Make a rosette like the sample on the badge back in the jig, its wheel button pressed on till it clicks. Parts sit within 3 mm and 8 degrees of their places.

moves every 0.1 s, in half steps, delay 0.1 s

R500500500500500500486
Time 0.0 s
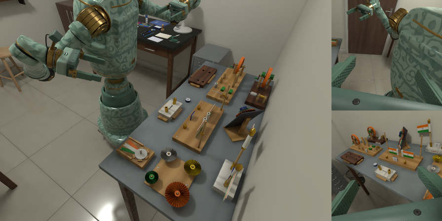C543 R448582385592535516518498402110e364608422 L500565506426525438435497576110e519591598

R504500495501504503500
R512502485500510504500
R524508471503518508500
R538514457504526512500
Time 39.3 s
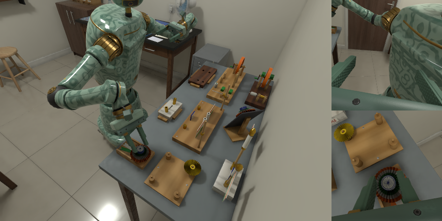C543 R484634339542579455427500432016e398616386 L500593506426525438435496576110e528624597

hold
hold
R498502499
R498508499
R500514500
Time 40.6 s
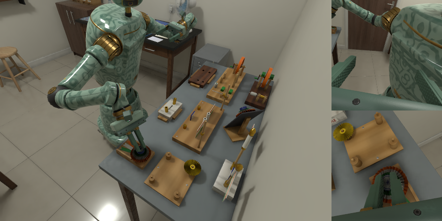C543 R484635339542578454427500432013e397617387 L500593506426525438435497576110e528624597

R500492500
R499488502502500501524
R497488501500500500500 L499498502
hold
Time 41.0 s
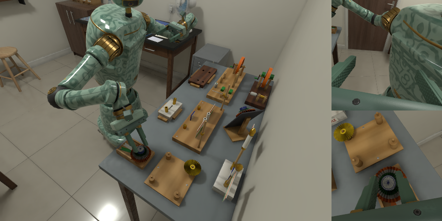C543 R484633339542579455427500432037e398616386 L500593506426525438435497576110e528624597

hold
R500504500
R500510500
R500514500
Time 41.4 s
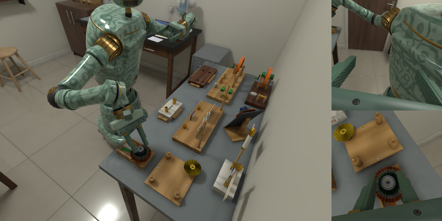C543 R485635339542579455427500432037e398616386 L500593506426525438435497576110e528623597

R499514502
R499512502
hold
hold
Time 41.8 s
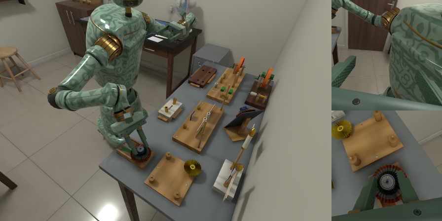C543 R484637339542579455427500432037e397617387 L500593506426525438435497576110e528623597

hold
R498498499500500500462
hold
hold
hold
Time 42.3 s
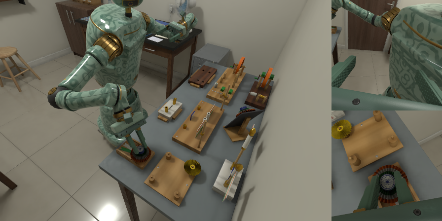C543 R484637339542579455427500432027e397617387 L500593506426525438435496576110e528623597

R499498502
R499494502
R500492500
R500494500
hold
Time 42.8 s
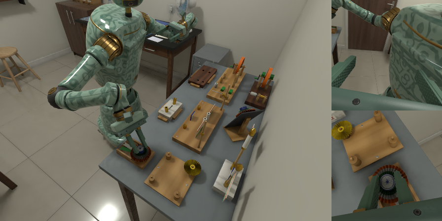C543 R485636339542579455427500432027e397617387 L500593506426525438435496576110e528623597

hold
R497504501
R497506501500500500520
R500506500
R500502500
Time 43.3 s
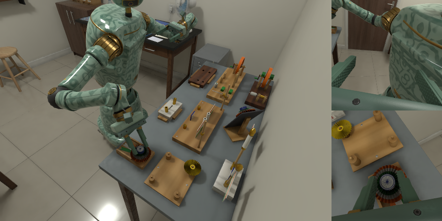C543 R484637339542579455427500432047e397617387 L500593506426525438435497576110e528623597

hold
R497496501
R497490501
R496482505
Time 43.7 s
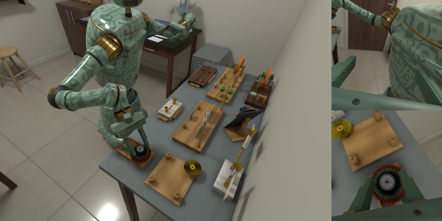C543 R484636339542579455427500432047e397617387 L500593506426525438435496576110e528623597

R492466510
R485450516500500500540
R478436523500500500540
R471430529500500500540
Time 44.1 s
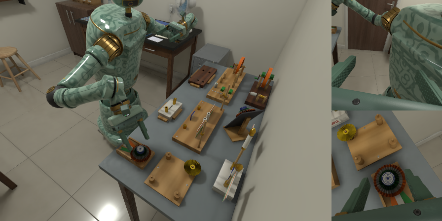C543 R482627342542579455427500432088e396615386 L500593506426525438435496576110e528623597

R471436529500500500522
R475450525
R482464519
R489478513
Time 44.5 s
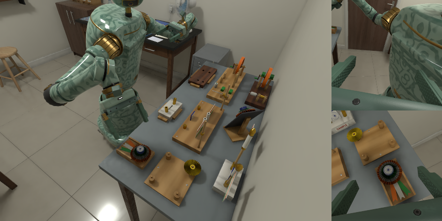C543 R476616347542579455427500432110e395613387 L500593506426525438435496576110e528624597

R496488505
hold
hold
hold
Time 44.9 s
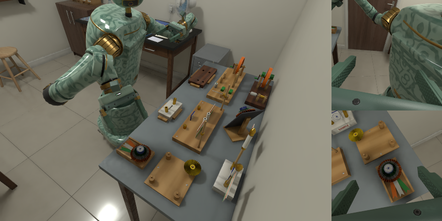C543 R476614348542579455427500432110e395612386 L500593506426525438435496576110e528624597

hold
hold
hold
hold
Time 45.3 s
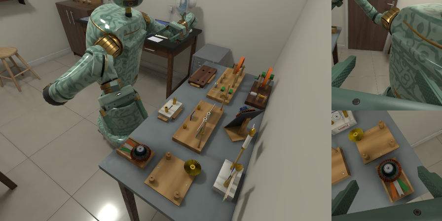C543 R476615348542579455427500432110e395612386 L500593506426525438435496576110e528623597

hold
hold
hold
hold
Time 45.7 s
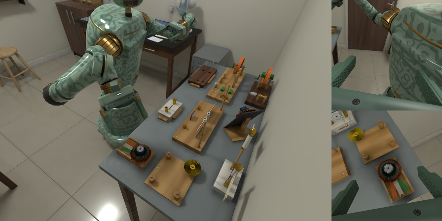C543 R476615348542579455427500432110e395612386 L500593506426525438435497576110e528623597

done
